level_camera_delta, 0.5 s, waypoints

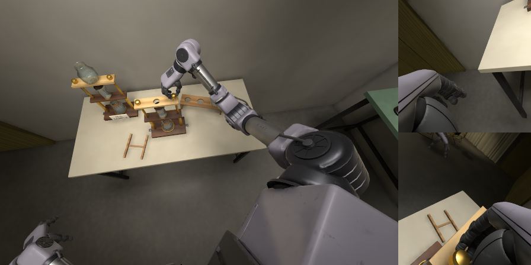R -128 576 450, -2 100 -3, -92 -3 -40, 17, tips 14 29 124, 22 62 126, 5 60 125, -11 54 122, -30 56 109. L -600 737 -144, 0 100 0, 81 0 -59, 96, tips 15 12 123, 26 -105 124, 5 -106 125, -16 -106 122, -40 -102 103. Base. Camera 932, 0 92 39, 100 0 0

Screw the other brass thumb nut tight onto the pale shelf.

R500510500500500500486t502522493i499485495m500493497r500501500l500501500 L500499500 B500500500
